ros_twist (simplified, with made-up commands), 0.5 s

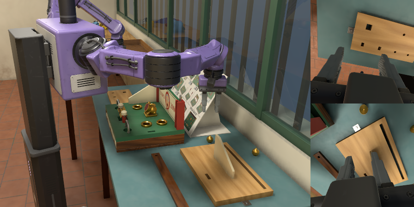R 443 -379 190, 0 1 -100, 84 -54 0, 35. L 401 370 171, 0 0 -100, -20 -98 0, 69. Base. Camera -274 -1202 653, 46 80 -38, 86 -50 0

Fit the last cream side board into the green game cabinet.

right_twist: {linear: {x: -0.051, y: -0.176, z: -0.054}, angular: {x: 0.00, y: -0.01, z: 0.50}}
right_gripper: {position: 0.035}
left_twist: {linear: {x: 0.000, y: 0.000, z: 0.000}, angular: {x: 0.00, y: 0.00, z: 0.00}}
left_gripper: {position: 0.069}
cmd_vel: {linear: {x: 0.000, y: 0.000}, angular: {z: 0.000}}
